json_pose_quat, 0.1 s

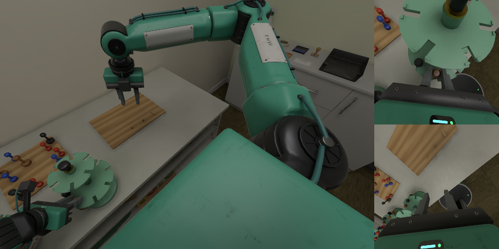R 544 -208 306, 7 8 -99, -55 -83 -11, 39. L 465 119 124, 36 -45 -82, -78 -63 0, 22. Base. Camera 108 -54 681, 44 -45 -78, -71 -70 0
{"right": {"position": [0.544, -0.208, 0.306], "rotation": [0.050, -0.955, 0.291, -0.022], "gripper": 0.039}, "left": {"position": [0.465, 0.119, 0.124], "rotation": [0.131, 0.861, -0.410, 0.271], "gripper": 0.022}, "base": [0.000, 0.000, 0.000]}

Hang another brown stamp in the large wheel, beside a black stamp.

{"right": {"position": [0.545, -0.208, 0.306]}, "left": {"position": [0.482, 0.129, 0.122], "rotation": [0.139, 0.848, -0.436, 0.266], "gripper": 0.017}}
